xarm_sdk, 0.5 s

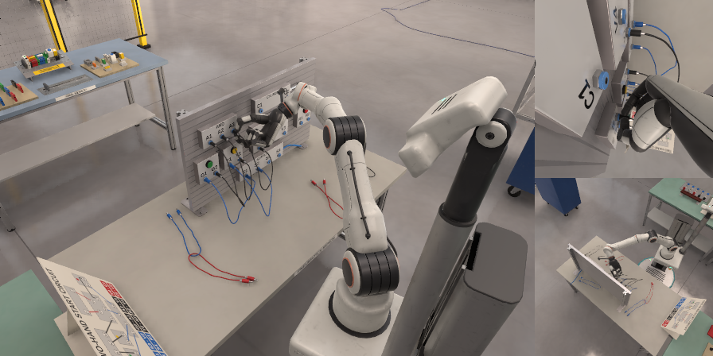R 704 -327 330, 71 70 5, -7 14 -99, 0, tips 21 53 154, 26 79 158, 9 64 89, -14 61 79, -31 60 72. Base. Camera -31 654 1093, 40 -67 -63, -85 -52 1
arm.set_servo_cartesian([704.2, -327.4, 329.6, -87.0, 8.4, -44.8])
arm.set_gripper_position(0)
arm.move_thumb(20.7, 53.0, 154.3)
arm.move_index(25.8, 78.5, 158.3)
arm.move_middle(9.2, 63.9, 88.5)
arm.move_ring(-14.4, 61.5, 79.0)
arm.move_little(-31.4, 59.8, 72.1)
base.move(0.0, 0.0, 0.0)

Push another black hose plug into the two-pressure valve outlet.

arm.set_servo_cartesian([701.7, -325.0, 329.1, -87.0, 8.3, -44.7])
arm.set_gripper_position(1)
arm.move_thumb(26.8, 72.1, 144.5)
arm.move_index(30.6, 57.7, 144.6)
arm.move_middle(8.4, 63.9, 89.0)
arm.move_ring(-15.0, 61.4, 79.0)
arm.move_little(-30.7, 59.7, 72.2)
base.move(0.4, -0.1, 0.0)
